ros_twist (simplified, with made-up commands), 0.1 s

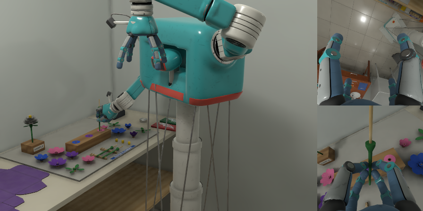R 151 -526 948, 27 -78 -57, -56 35 -75, 11, tips 0 -12 123, 12 0 122, 0 12 123, -13 0 122. L 424 313 1393, 0 0 -100, 0 -100 0, 126, tips 0 73 123, 73 0 123, 0 -73 123, -73 0 123. Base. Camera 1009 1225 1590, -55 -78 -29, -82 57 0

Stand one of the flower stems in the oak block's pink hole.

right_twist: {linear: {x: -0.038, y: -0.061, z: -0.002}, angular: {x: -0.51, y: 0.15, z: 0.35}}
right_gripper: {position: 0.009}
right_thumb: {thumb_x: 0.000, thumb_y: 0.000, thumb_z: 0.000}
right_index: {index_x: 0.000, index_y: 0.000, index_z: 0.000}
right_middle: {middle_x: 0.000, middle_y: 0.000, middle_z: 0.000}
right_ring: {ring_x: 0.000, ring_y: 0.000, ring_z: 0.000}
left_twist: {linear: {x: 0.000, y: 0.000, z: 0.000}, angular: {x: 0.00, y: 0.00, z: 0.00}}
left_gripper: {position: 0.126}
left_thumb: {thumb_x: 0.000, thumb_y: 0.000, thumb_z: 0.000}
left_index: {index_x: 0.000, index_y: 0.000, index_z: 0.000}
left_middle: {middle_x: 0.000, middle_y: 0.000, middle_z: 0.000}
left_ring: {ring_x: 0.000, ring_y: 0.000, ring_z: 0.000}
cmd_vel: {linear: {x: 0.000, y: 0.000}, angular: {z: 0.00}}
